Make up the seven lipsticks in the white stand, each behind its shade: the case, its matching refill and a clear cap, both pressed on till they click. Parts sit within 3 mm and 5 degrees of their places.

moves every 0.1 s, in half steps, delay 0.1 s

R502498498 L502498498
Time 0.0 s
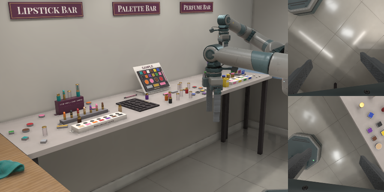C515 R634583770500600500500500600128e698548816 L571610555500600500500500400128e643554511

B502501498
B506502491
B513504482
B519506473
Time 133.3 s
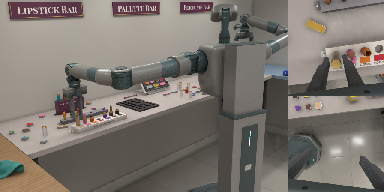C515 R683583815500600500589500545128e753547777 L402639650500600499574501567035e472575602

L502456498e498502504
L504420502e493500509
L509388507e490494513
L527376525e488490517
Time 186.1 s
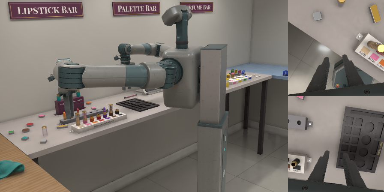C515 R469623742500600499575501567036e530566801 L401628620501600500509500600035e428558540

R573506613 L488500652502498500500
R560512592 L488500652502498500500
R544516566 L488500652
R527514540 L486500649
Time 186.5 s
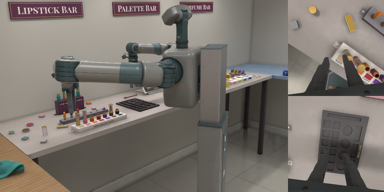C515 R480624761500600499575501567036e551567807 L398628644501600500508500600035e419556562

L486502649502498502500
L486502649
L488502648502498502500
L489504642
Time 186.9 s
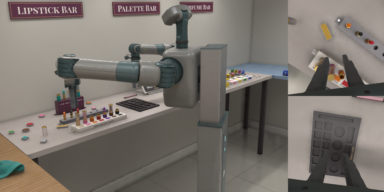C515 R483626766500600499575500567036e557568807 L396628668501600500507500600035e416556586

L488506632502498502500
L491514606
L493518578
L495514544
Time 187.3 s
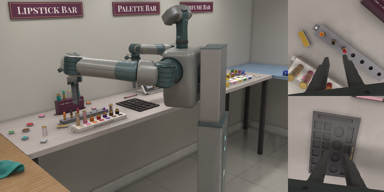C515 R483626766500600500575500567036e557568807 L393630690501600500506500600035e417558608

hold
hold
hold
hold
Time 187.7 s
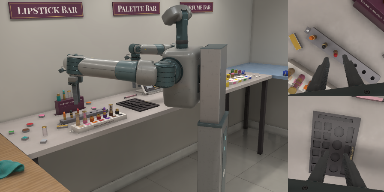C515 R483626766500600500575500567036e557568807 L393631696500600500505500600035e418559614

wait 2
R500498496
R499498494 L501498494
hold
L501498494
hold
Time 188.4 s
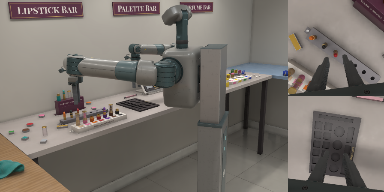C515 R483626766500600500575500567036e556568807 L392632696500600500505500600035e418559614

hold
hold
L500520496
L500544496
L502568496e499536510
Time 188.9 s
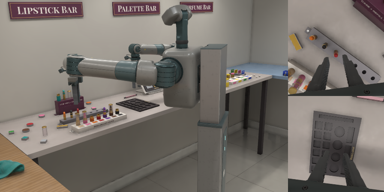C515 R483626765500600500575500567036e556568807 L392632696500600500505500600035e418560614

L502576498
L502566498500500500500
L502552498
L502530496
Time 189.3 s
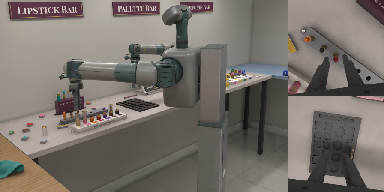C515 R483626765500600500575500567036e556568807 L392643695500600500505500600035e418565614

hold
hold
L500500498
hold
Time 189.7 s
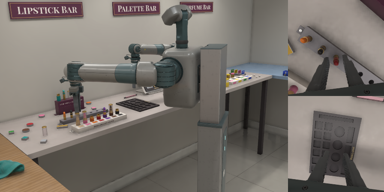C515 R483626765500600500575500567036e556568807 L393647695500600500505500600035e418567614

hold
L502498498500500500464
hold
hold
L500498496
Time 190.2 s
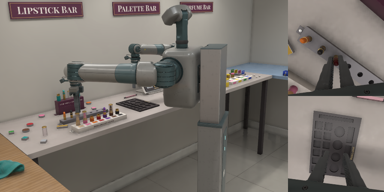C515 R483626765500600500575500567036e556568807 L393647696500600500505500600013e418567615

L500494496
L500474496
L500448498
L502414498
L507392495
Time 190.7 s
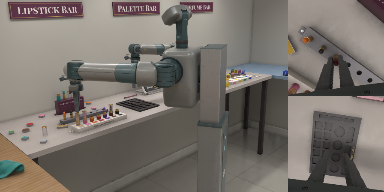C515 R483626765500600500575500567036e556568807 L392643695500600500505500600013e418566614

L529394479
L555410462
L581438445
L597462433
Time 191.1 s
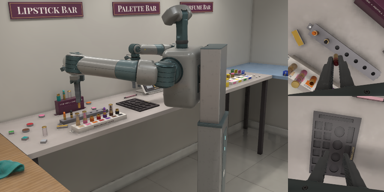C515 R483626766500600500575500567036e556568807 L397627693499600500505500600013e418557611

L607480428
L612492427e496480431
L609500429
L601504434
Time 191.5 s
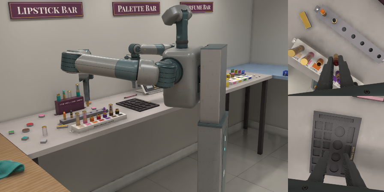C515 R483626765500600500575500567036e556568807 L413624682499600500506500600013e417552598

L583510444
L564512457
L540510473
hold
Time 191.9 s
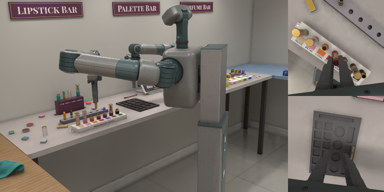C515 R483626765500600500575500567036e556569807 L426625674499600500505500600013e416551590

hold
L504500497
hold
hold
L502516498
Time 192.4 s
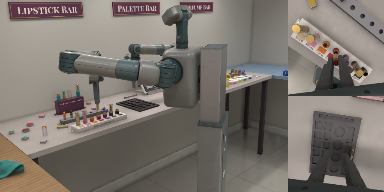C515 R483626765500600500575500567036e556569807 L428626673500600500505500600013e416551589

L502532498502500500500
L502542498
L502540498
L502536496
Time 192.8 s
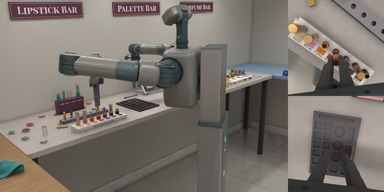C515 R483626765500600500575500567036e556569807 L428631674500600500505500600013e416554590

L502536496
L502540496
L500544498
L500538498
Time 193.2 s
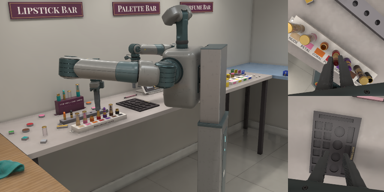C515 R483626765500600500575500567036e556569807 L428637673500600500505500600013e416557590

L500530498
L500518498
hold
hold
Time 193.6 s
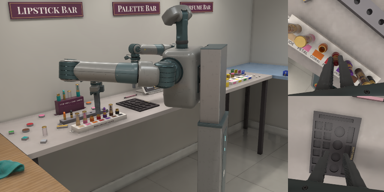C515 R483626765500600500575500567036e556569807 L428642673500600500505500600013e415561590

hold
hold
L502498498500500500510
L502494498500500500506
L502482498
